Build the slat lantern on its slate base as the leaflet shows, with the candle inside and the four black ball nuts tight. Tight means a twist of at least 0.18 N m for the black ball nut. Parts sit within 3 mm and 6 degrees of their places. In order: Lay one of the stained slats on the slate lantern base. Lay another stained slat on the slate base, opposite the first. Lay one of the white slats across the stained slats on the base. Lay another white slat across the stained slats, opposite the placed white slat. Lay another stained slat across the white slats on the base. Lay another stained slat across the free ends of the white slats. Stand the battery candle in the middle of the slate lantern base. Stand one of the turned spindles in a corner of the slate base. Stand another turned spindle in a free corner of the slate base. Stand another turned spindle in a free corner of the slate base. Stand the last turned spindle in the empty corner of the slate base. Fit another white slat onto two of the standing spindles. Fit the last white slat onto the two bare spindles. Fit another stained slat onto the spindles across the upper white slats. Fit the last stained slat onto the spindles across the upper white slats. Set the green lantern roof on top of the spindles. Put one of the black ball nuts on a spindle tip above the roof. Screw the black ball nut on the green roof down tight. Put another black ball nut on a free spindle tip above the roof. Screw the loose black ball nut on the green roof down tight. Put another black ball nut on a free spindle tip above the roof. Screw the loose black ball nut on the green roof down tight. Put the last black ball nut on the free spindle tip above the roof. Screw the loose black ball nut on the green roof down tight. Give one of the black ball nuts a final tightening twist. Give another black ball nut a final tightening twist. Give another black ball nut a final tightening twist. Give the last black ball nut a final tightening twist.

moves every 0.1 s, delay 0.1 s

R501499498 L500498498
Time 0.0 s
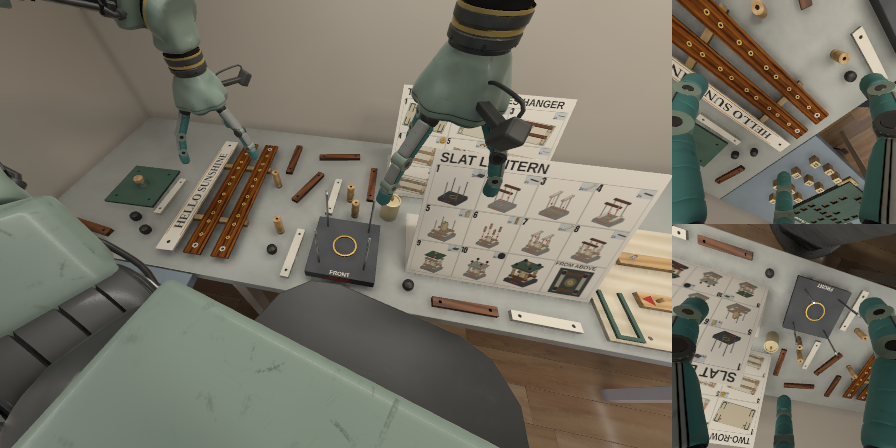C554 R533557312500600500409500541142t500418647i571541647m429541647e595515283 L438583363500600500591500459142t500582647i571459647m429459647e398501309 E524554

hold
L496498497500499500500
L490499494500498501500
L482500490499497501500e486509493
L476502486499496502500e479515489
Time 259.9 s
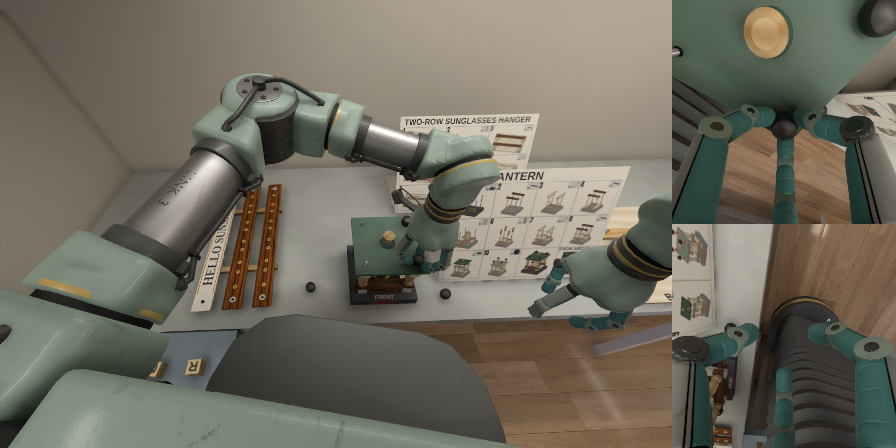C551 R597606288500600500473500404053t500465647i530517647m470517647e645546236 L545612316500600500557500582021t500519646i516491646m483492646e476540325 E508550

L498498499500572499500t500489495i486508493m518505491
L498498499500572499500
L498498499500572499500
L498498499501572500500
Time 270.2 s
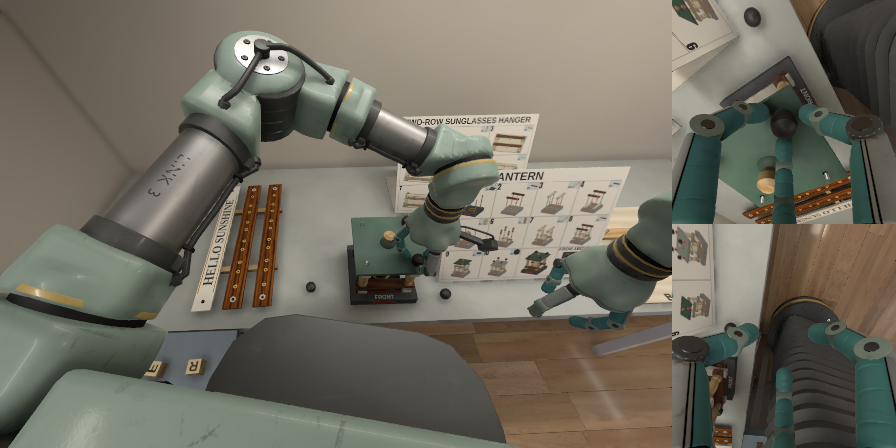C551 R598606288500600500473500404053t500465647i530517647m470517647e645546236 L545612316500600500519500402035t500526647i523487646m478488646e478530323 E508550

L498499499500431500500
L498499498500432500500e498512503
L499499498500432500500
L499499499500432500500
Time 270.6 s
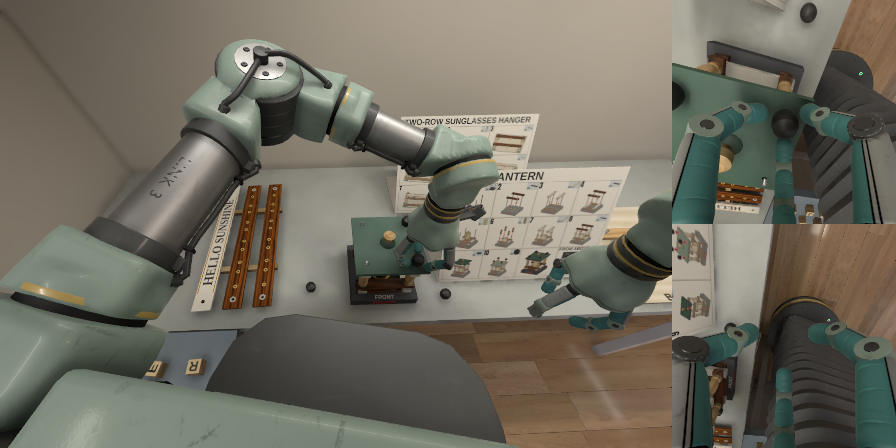C551 R598606288500600500473500404053t500465647i530517647m470517647e645546236 L545612316500600500585500447036t500526647i523487646m477487647e477534324 E508550

L499498499500431500500
L499498499500431500500
L498499499500431500500
L499499499500432500500
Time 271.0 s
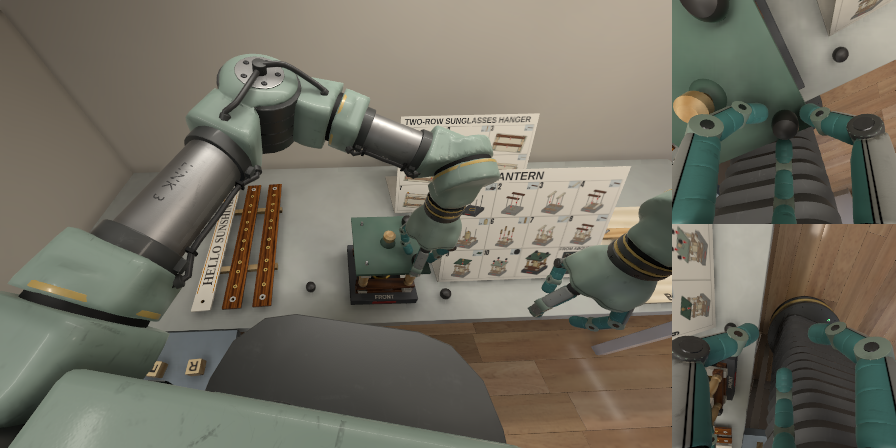C551 R598606288500600500474500404053t500465647i530517647m470517647e645546236 L545612316500600500596500527036t500526647i523487646m477487647e476536325 E508550

L498499499500432500500
L499499499500432500500
L499498499500431500500
L499499499500431500500
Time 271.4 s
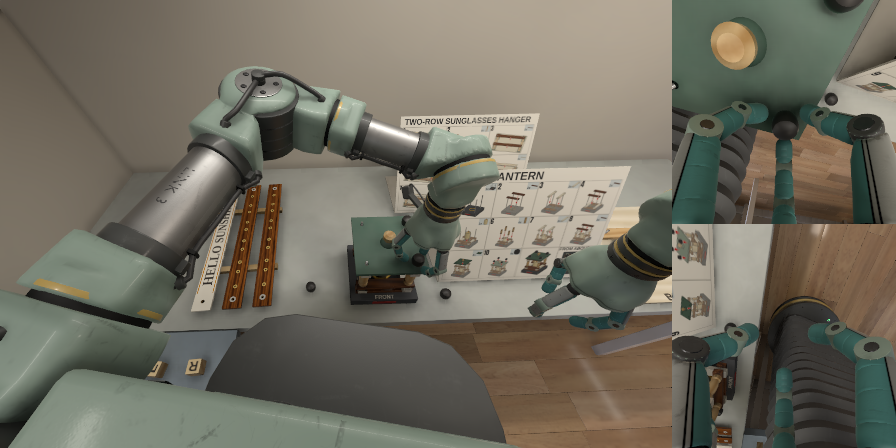C551 R598606288500600500473500404053t500465647i530517647m470517647e645546236 L545612316500600500546500589036t500526647i523487646m477487647e476540326 E508550

L499499499500431500500e499519502
L498499499500432500500
L499499499500432500500
L499499499500432500500
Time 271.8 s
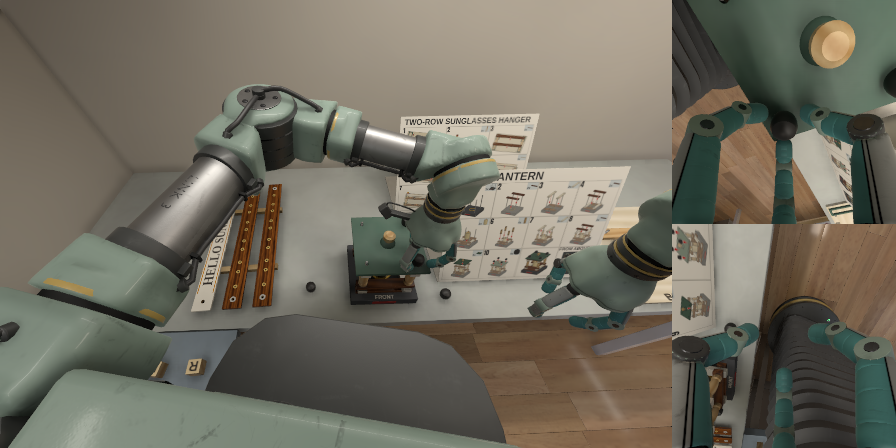C551 R598606288500600500473500404053t500465647i530517647m470517647e645546236 L545612316501600500466500594036t500526647i523487646m477487647e475546326 E508550

L499499499499431500500
L499499498499432500500
L498498499500439500500
L498499499500449500500
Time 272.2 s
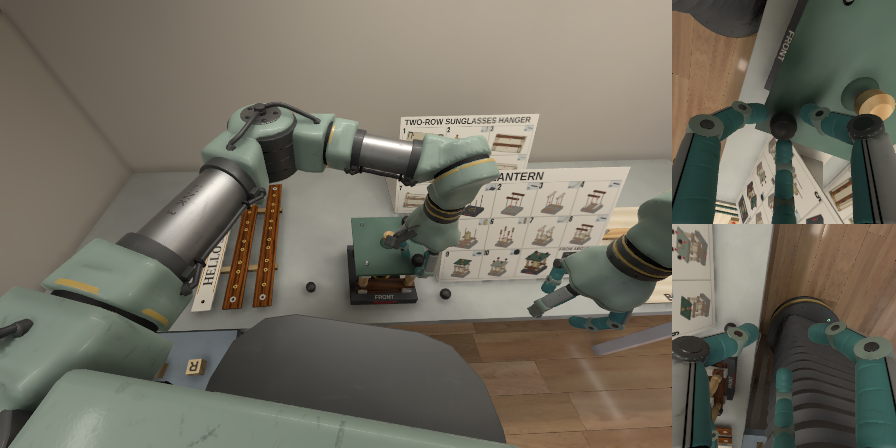C551 R598606288500600499473500404053t500465647i530517647m470517647e645546236 L545612316501600499408501539036t500526647i523487646m477487647e475552326 E508550

L499498499500467500500
L499499499500483500500
hold
hold
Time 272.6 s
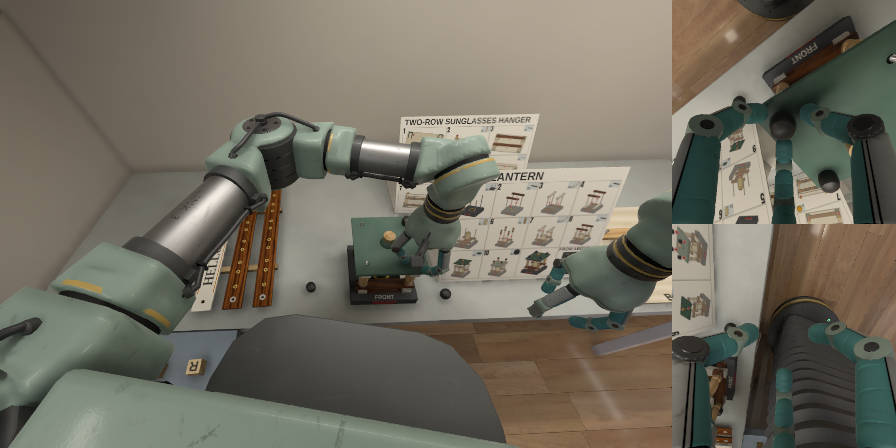C551 R598606288500600500473500404053t500465647i530517647m470517647e645546236 L545612316500600500400500502036t500526647i523487646m477487647e475554326 E508550

hold
L498499499500501500500t500496500i496502500m504502500
L498499499500502500500t500492500i493504500m507504500
Lt500496498i495502498m505503498
L499498499500503500500t500497500i498501500m502501500
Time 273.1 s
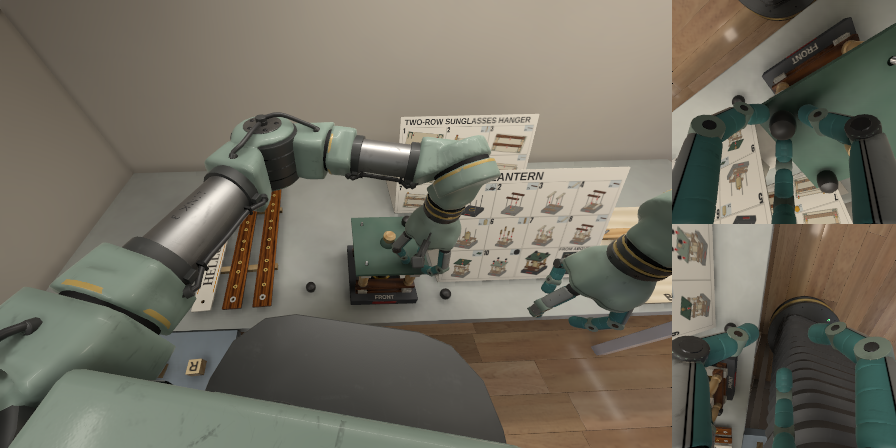C551 R598606288500600500473500404053t500465647i530517647m470517647e645546236 L545612316500600500400500503027t500521647i519489647m481489647e475554326 E508550

L499498499500511500500t500499500i498501500m502501500
L499498499500522500500t500494499i493504498m507504498
L499499499500541500500t500490496i487507494m513507494
L499499499500557500500t500488495i485509492m515508492
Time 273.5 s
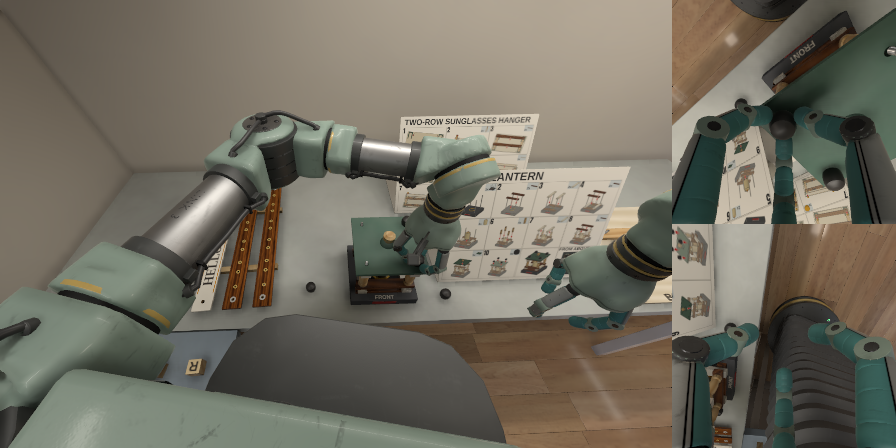C551 R598606288500600500473500404053t500465647i530517647m470517647e645546236 L545612316500600500402500519023t500519646i517489647m483490647e475552326 E508550

L499499499500568499500
L498498499500571499500t500492496i489508494m512506494
L498498498500572499500t500491495i488509493m514506493
L498498498501572500500i487510493m515506493
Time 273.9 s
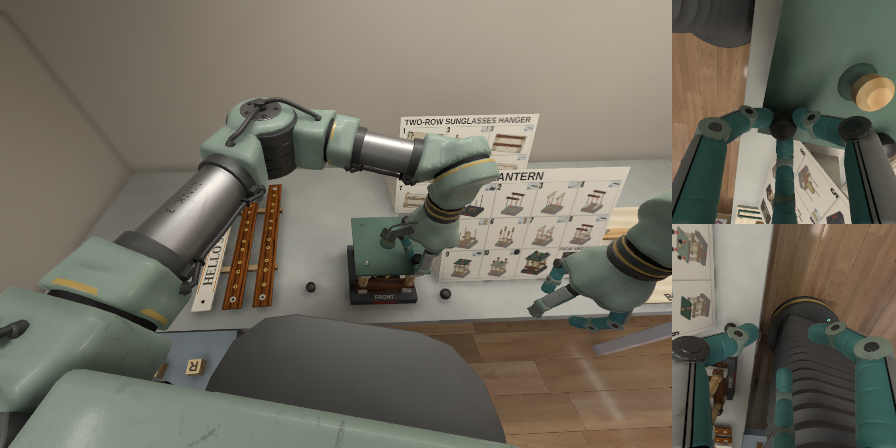C551 R598606288500600499473500404053t500465647i530517647m470517647e645546236 L545612316500600499445501583022t500518646i516489646m483491646e475546326 E508550

L498498498501573500500t500490496i488510493
L498498498500573500500
L498498499500572500500
L498498499500572500500
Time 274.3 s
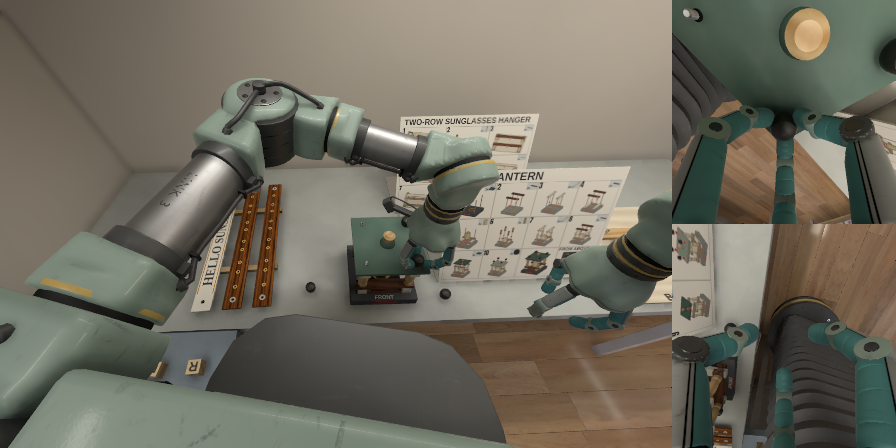C551 R597606288500600499473500404053t500465647i530517647m470517647e645546236 L545612316500600500528500596022t500518646i516490646m483492646e476540325 E508550

L498498499500572500500
L498498499500573500500
L497498499500572499500
L497498499500572499500
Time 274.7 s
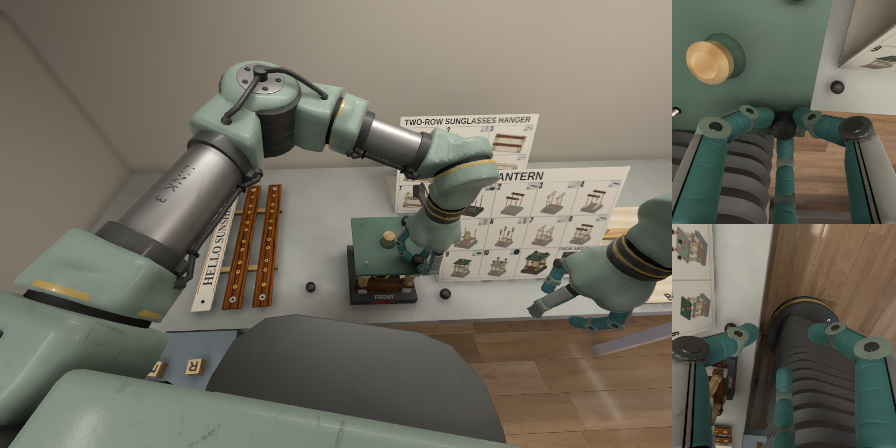C551 R597606288500600500473500404053t500465647i530517647m470517647e645546236 L545612316500600500592500540022t500518646i516490646m483492646e477536324 E508550

L497498499500572499500e503494498
L498499499501573500500
L498498499501573500500
L498498499501572500500t500488494i488510493m514504493
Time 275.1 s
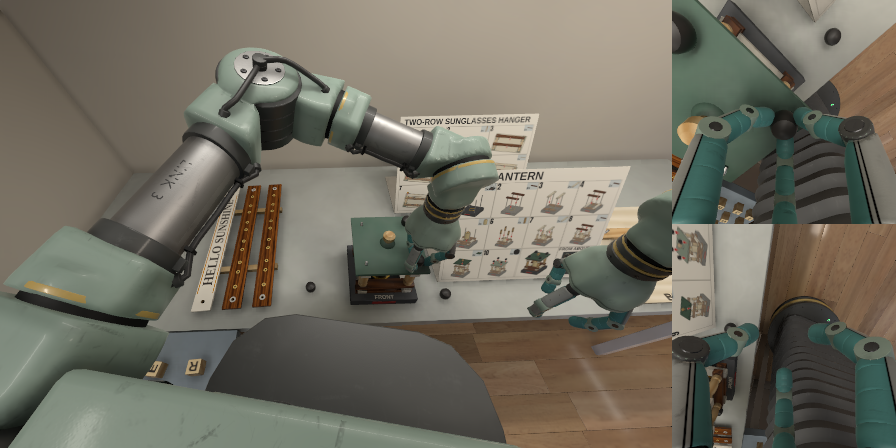C551 R597606288500600499473499404053t500465647i530517647m470517647e645546236 L545612316500600500590499456021t500519646i516491646m484492646e477532324 E508550

L498498500500572500500
L498499500500572500500
L498498500500573500500
L498498500501573500500
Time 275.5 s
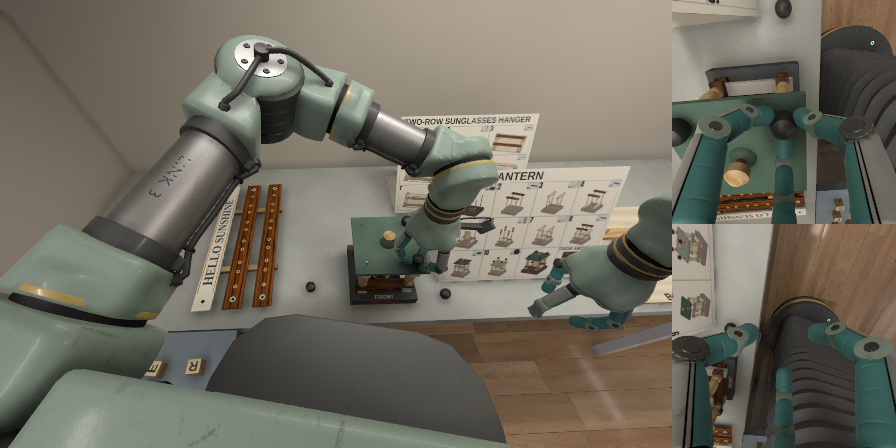C551 R597606288500600500474500404053t500465647i530517647m470517647e645546237 L545612316500600499524499403021t500518646i517491646m484491646e478530323 E508550

L498498499500573500500
L499498499500571500500
L499498499500564500500
L499498499500554499500t500489495i486509493m512507494
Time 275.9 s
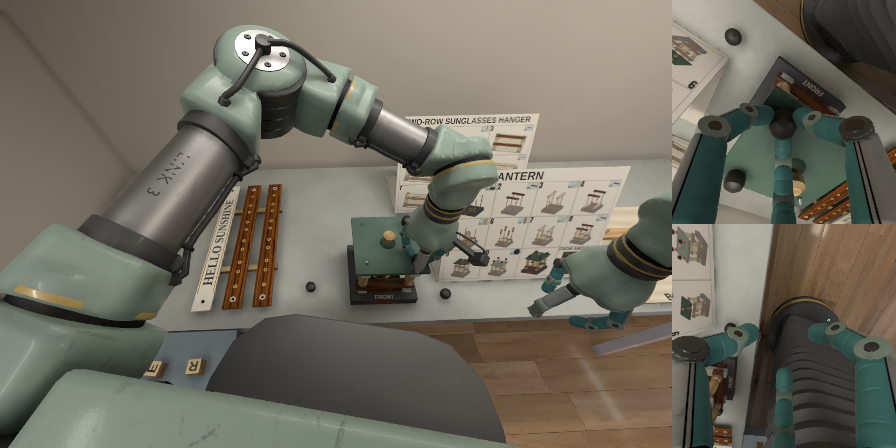C551 R598606288500600499473500404053t500465647i530517647m470517647e645546236 L545612316500600500442500419022t500518646i518491646m485490646e479528322 E508550

L499498499500536499500
hold
hold
hold
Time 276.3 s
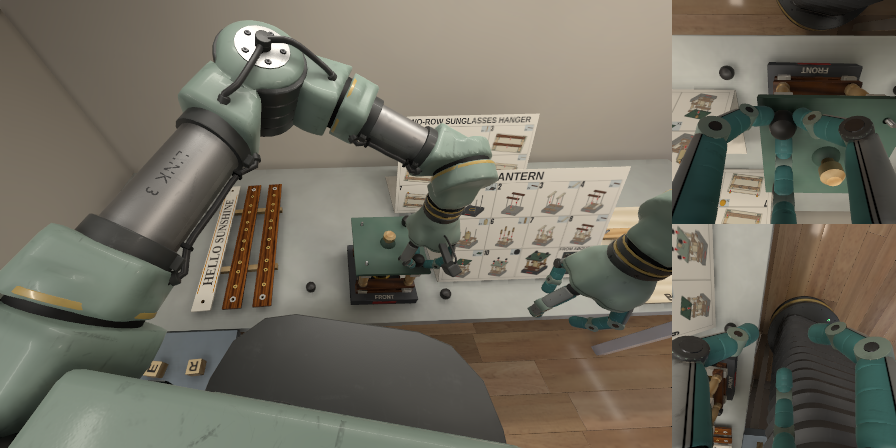C551 R598606288500600500474500404053t500465647i530517647m470517647e645546236 L545612316501600499414500448022t500518646i517491646m484491646e479528322 E508550

hold
L498498499500496500500t500494498i493505497m506503497
L498498499500489500500t500499500i499500500m501500500
L498498499500470500500t500502500i501499500m499499500
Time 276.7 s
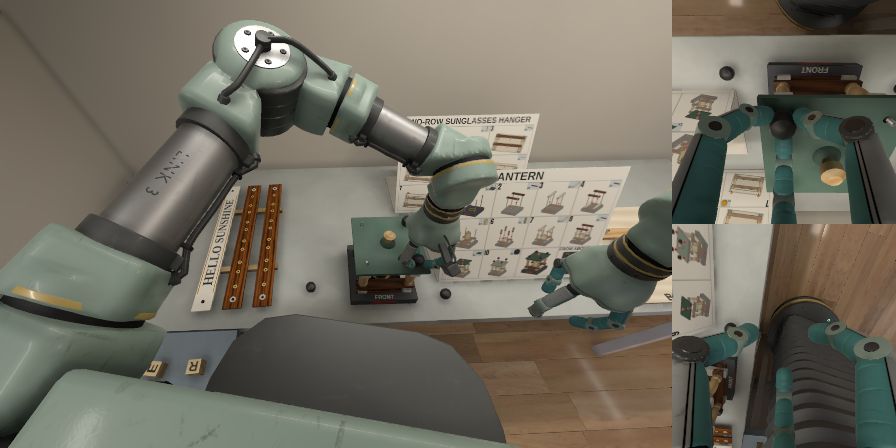C551 R598606288500600500473500404053t500465647i530517647m470517647e645546236 L545612316500600499417500444023t500519646i518491647m484490646e479527322 E508550

L498498499500451500500t500503500i502498500m498499500
L498498499500437500500t500504499i503498499m497499499e500507502
L498499499500433500500t500504500m496499500
L499499499500432500500i502499500
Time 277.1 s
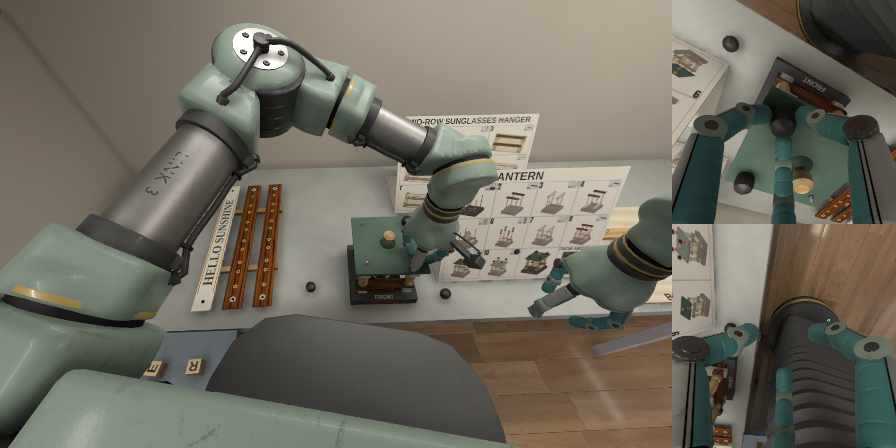C551 R598606288500600500473500404053t500465647i530517647m470517647e645546236 L544612316501600500458500409029t500522646i520489646m482489646e478528322 E508550

L499499499500432500500t500502500m497499500
L499499499500431500500t500502500i501499500m498499500
L499499499500431500500i501499500
L499499499500431500500t500501501m499499501
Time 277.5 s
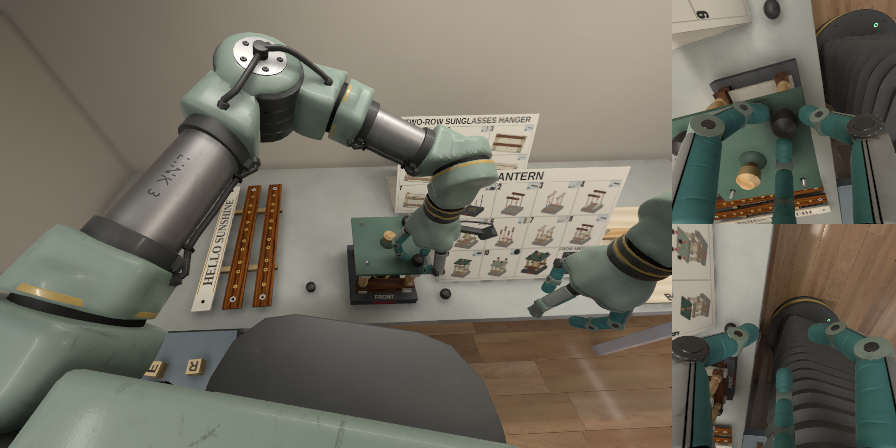C551 R598606288500600500474500404053t500465647i530517647m470517647e645546236 L545612316500600500548500412034t500525646i522488646m478488646e478531323 E508550

L498498499500431500500e499511503
L499498499500432500500
L499499499499432500500
L499499499500432500500
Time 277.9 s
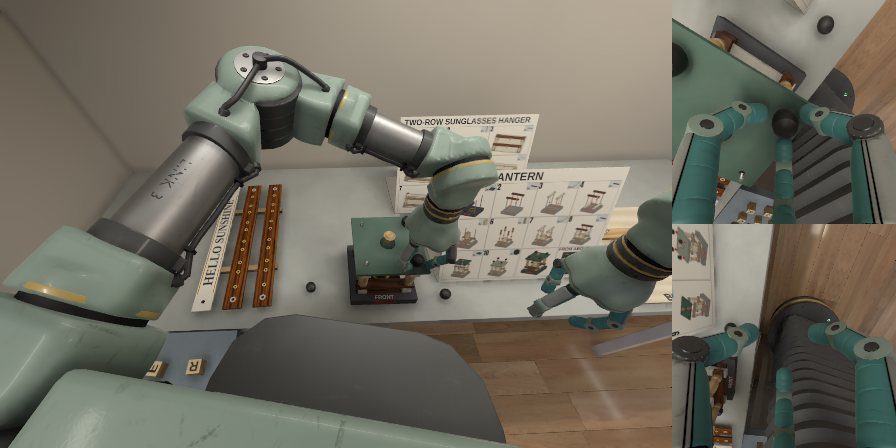C551 R598606288500600500473500404053t500465647i530517647m470517647e645546236 L545612316500600500597500475036t500526647i523488646m478487647e477534324 E508550

L498499499500431500500
L498499499500431500500
L499499499500431500500
L499499499500432500500
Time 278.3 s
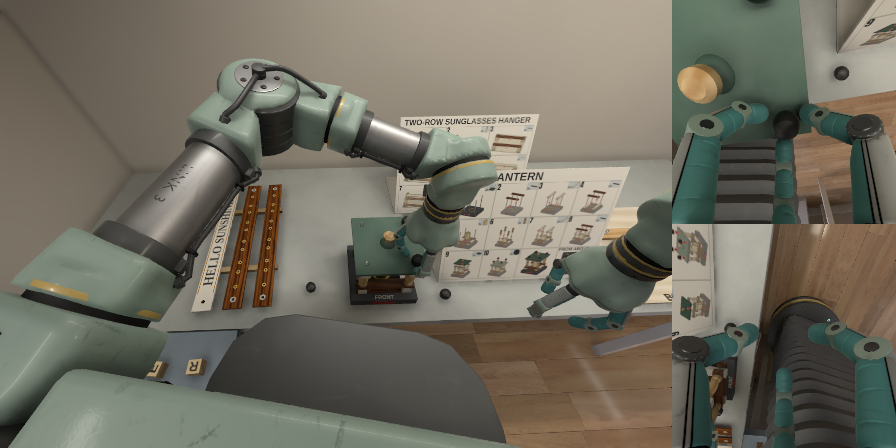C551 R598606288500600499473500404053t500465647i530517647m470517647e645546236 L544612316501600500584500555036t500526647i523488646m478487647e476537325 E508550

L499499498500432500500
L499498499500432500500
L499499499500432500500
L498499499499431500500
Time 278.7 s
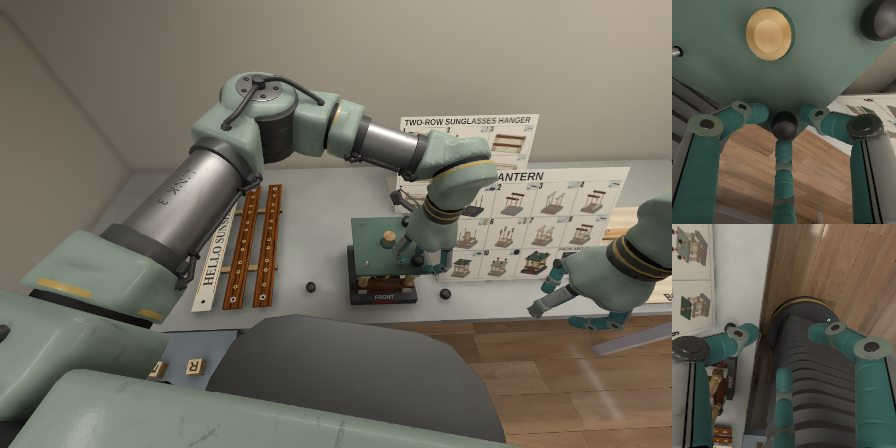C551 R598606288500600500473500404053t500465647i530517647m470517647e645546236 L545612316500600500517500599036t500526647i523488646m478487647e475541326 E508550

L499499499500431500500
L499499499500431500500e501520501
L499498499500432500500
L498499498499432500500
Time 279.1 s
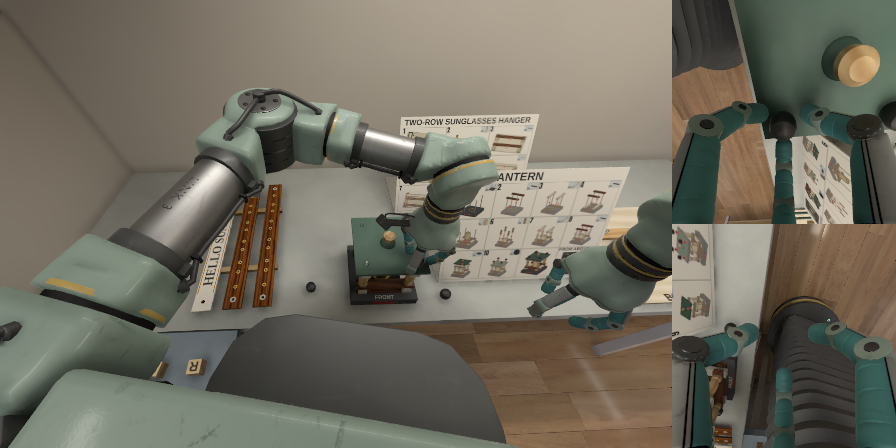C551 R598606288500600499473500404053t500465647i530517647m470517647e645546236 L545612316500600500439500579036t500526647i523488646m478487647e475547326 E508550

L498498499500433500500
L499499499500439500500
L499499499500448500500
L499499499500466500500
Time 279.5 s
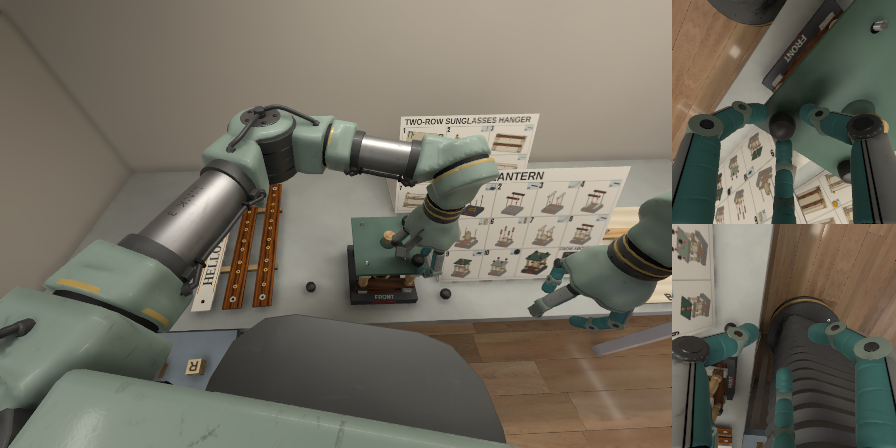C551 R598606288500600500473500404053t500465647i530517647m470517647e645546236 L545612316501600500401501517036t500526647i523488646m478487647e474552326 E508550

hold
hold
hold
hold
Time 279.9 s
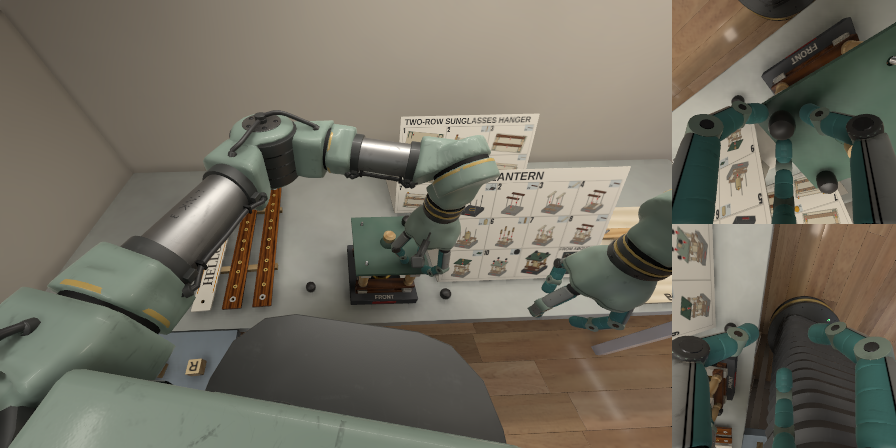C551 R598606288500600500473500404053t500465647i530517647m470517647e645546236 L544612316500600500400500502036t500526647i523488646m478487647e474553326 E508550

L499499499500501500500t500494500i493503501m508505500
Li491505501m509505500
L499499499500502500500t500494500m505503500
L499498499500503500500t500494499i499501499
L498499499500511500500t500497498i494503496m506503497
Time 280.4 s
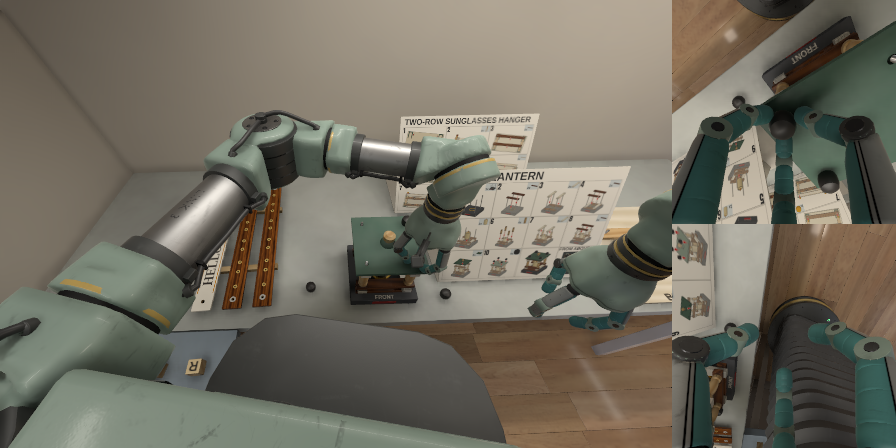C551 R598606288500600500473500404053t500465647i530517647m470517647e645546236 L545612316500600500400500504024t500519647i518490648m482490648e475553326 E508550

L498499499500522500500t500491496i486508492m514508493
L498499499500540500500t500486493i478512488m522512488
L499498499500555500500t500488494i481512489m520510489
L498498499500565499500m520509489
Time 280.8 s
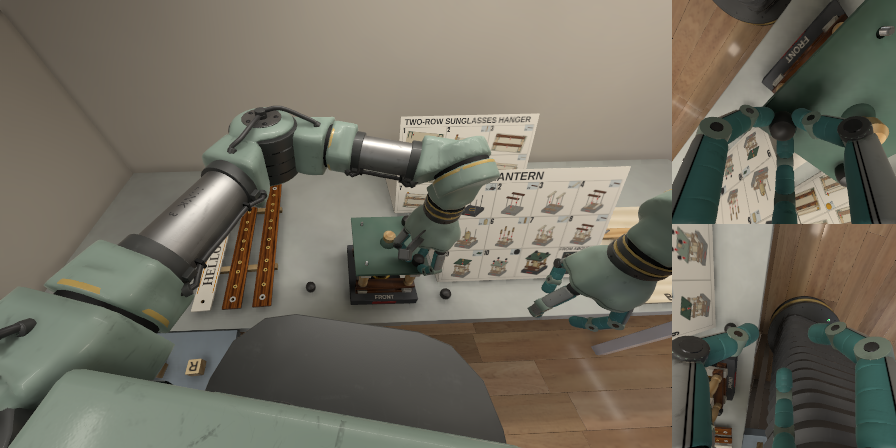C551 R598606288500600499473499404053t500465647i530517647m470517647e645546236 L544612316500600500410500543021t500517646i516490646m483492647e475550326 E508550

L498498499500569499500m521509489
L498498499500571499500t500486493i480512488m523510487
L498498498501571500500t500485492i478514486m526511485
L498498498501571500500t500483491i475515484m528512482
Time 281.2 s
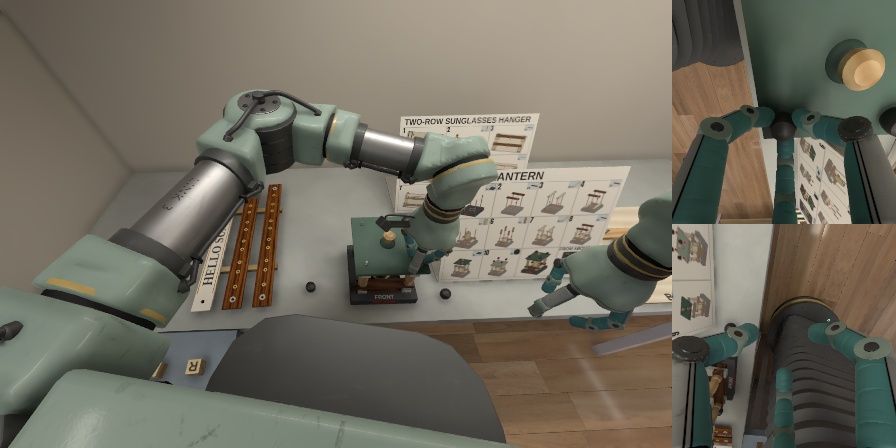C551 R597606288500600499473499404053t500465647i530517647m470517647e645546236 L545612316501600500472501596020t500517646i516491646m483492647e475544326 E508550

L498498498501571500500i476515484
L498497498500571500500
L497497498500570500500
L497498498500570500500
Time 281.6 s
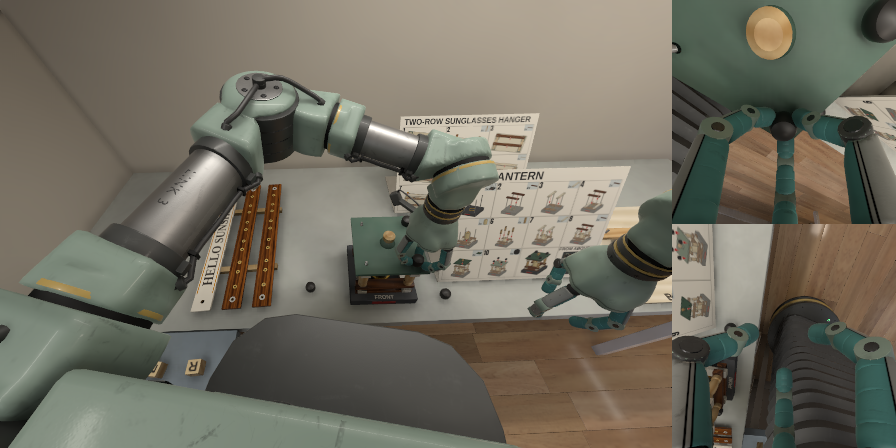C551 R597606288500600499473499404053t500465647i530517647m470517647e644546236 L545612316500600500553500584020t500517646i516491646m483492647e476539325 E508550

L497498499500570500500
L497498499500571500500
L497498499500571500500
L497497499500571500500t500482490i476513485m528510483
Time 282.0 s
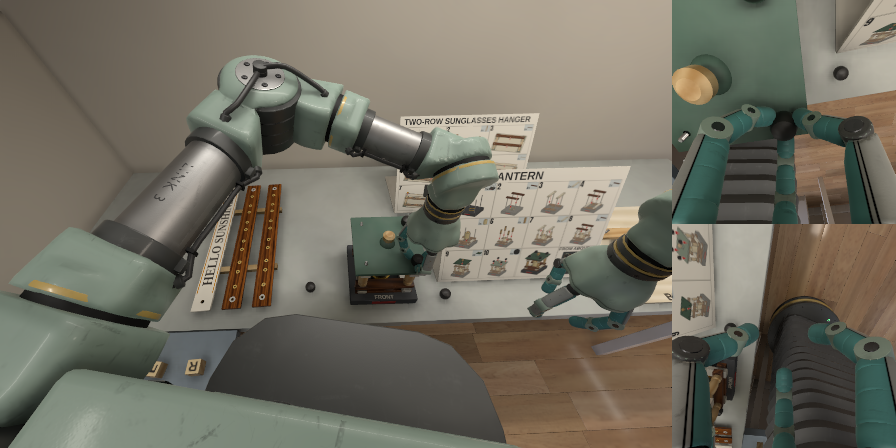C551 R597606288500600500473500404053t500465647i530517647m470517647e644546236 L545612316500600500597500526020t500518646i516492646m483493646e476536325 E508550

L497498499501569499500
L497498499500563499500
L497498499500555500500
L497497500500544500500
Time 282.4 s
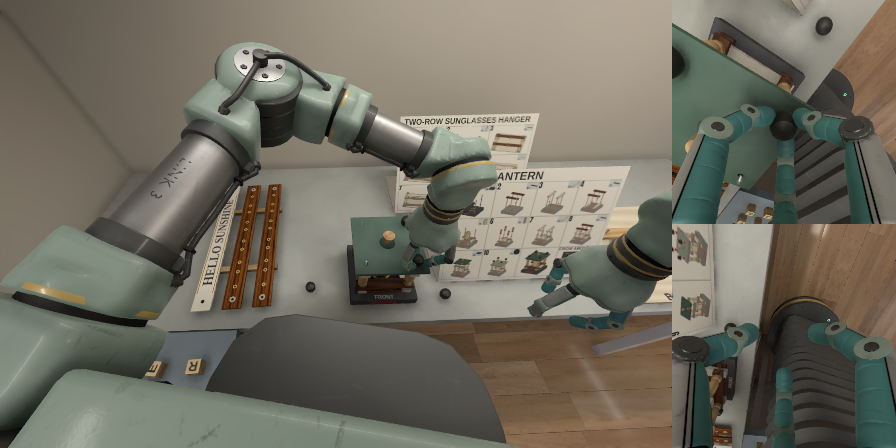C551 R597606288500600500473500404053t500465647i530517647m470517647e644546237 L545613316501600499582499442020t500518646i516492646m484493646e477532324 E508550

L497497500501535500500
L497497500500530500500
L497497500500528500500
L497498500500528500500
